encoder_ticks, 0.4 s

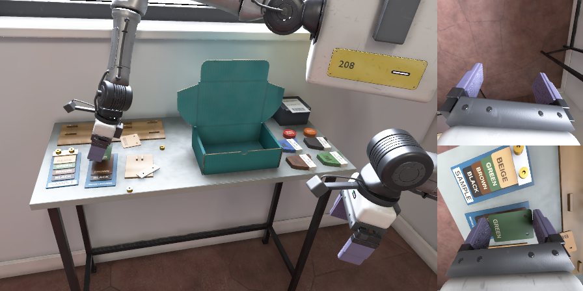R joints 11 102 -71 103 45 -28 109, 227 -687 857, 16 -33 -93, -91 -42 0, 79. L joints 54 13 -68 104 -121 99 -7, 443 -36 963, 2 -16 -99, -100 -9 0, 94. Torso joints 395. Base. Camera 900 -199 1395, -82 -16 -54, -25 97 8
2168,3208,1236,3217,2562,1730,3288,79,2668,2199,1279,3227,669,3179,1972,94,395,0,0,2048

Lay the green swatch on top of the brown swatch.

2172,3197,1232,3219,2530,1726,3294,67,2668,2199,1279,3227,669,3178,1971,94,395,0,0,2048
